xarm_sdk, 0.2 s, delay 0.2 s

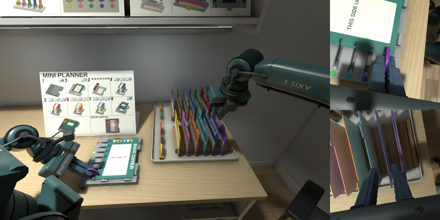R 556 65 187, 30 16 -94, 50 -87 1, 23. L 224 395 46, 31 -51 -80, -86 -50 -1, 4. Base. Head 28 35. Camera 107 41 490, 72 38 -57, 47 -88 0
right.set_servo_cartesian([556.5, 64.8, 187.1, 179.6, -19.8, 30.1])
right.set_gripper_position(175)
left.set_servo_cartesian([224.2, 395.1, 46.5, -179.5, -36.6, -60.0])
left.set_gripper_position(29)
base.move(0.0, 0.0, 0.0)
head.move(28.0, 35.1)

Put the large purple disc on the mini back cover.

right.set_servo_cartesian([556.4, 64.8, 186.7, 179.6, -19.8, 30.1])
left.set_servo_cartesian([224.2, 394.8, 41.9, -179.4, -36.7, -60.1])
left.set_gripper_position(114)
head.move(27.8, 35.1)
